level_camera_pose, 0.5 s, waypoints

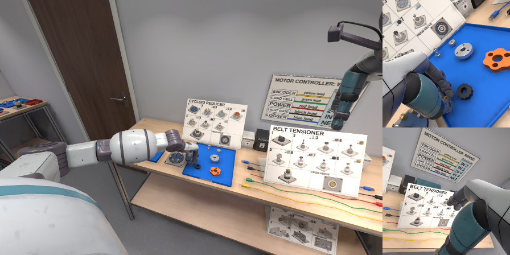R 401 181 365, 0 100 0, 66 0 75, 119, tips 21 -13 152, 30 130 154, 6 130 155. L 2 638 646, 2 100 2, -58 2 -82, 2, tips 22 -47 153, 34 -67 154, 9 -71 154. Camera 664, 0 53 85, 100 0 0
R600545341500600500566500575119t500500500i500500500m500500500 L500660412502600502442502418002t500500500i500500500m500500500

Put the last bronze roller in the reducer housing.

L499647413501600502463503407000t501493498i499504499m500503499
